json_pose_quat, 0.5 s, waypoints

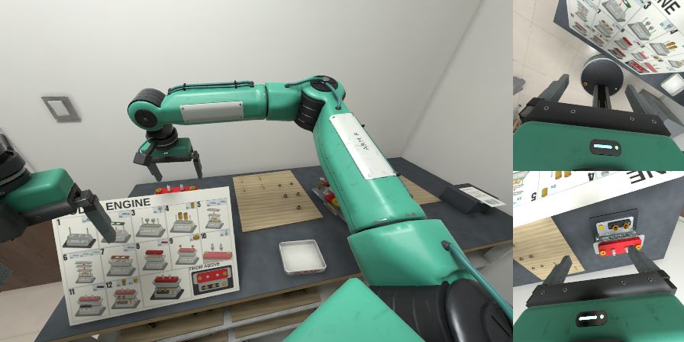R 618 -76 261, 19 -9 -98, 43 90 0, 110. L 411 124 317, 0 0 -100, 0 -100 0, 110. Base. Head -32 33. Camera 130 -47 558, 71 -45 -55, -53 -85 0
{"right": {"position": [0.618, -0.076, 0.261], "rotation": [0.102, 0.219, 0.970, -0.023], "gripper": 0.110}, "left": {"position": [0.411, 0.124, 0.317], "rotation": [0.000, -1.000, 0.000, 0.000], "gripper": 0.110}, "base": [0.000, 0.000, 0.000], "head": [-0.560, 0.576]}

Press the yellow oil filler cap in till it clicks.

{"right": {"position": [0.616, -0.075, 0.264], "rotation": [0.101, 0.221, 0.970, -0.017]}, "left": {"position": [0.411, 0.123, 0.317], "rotation": [0.001, -1.000, 0.000, 0.000]}, "base": [0.000, 0.000, 0.001]}
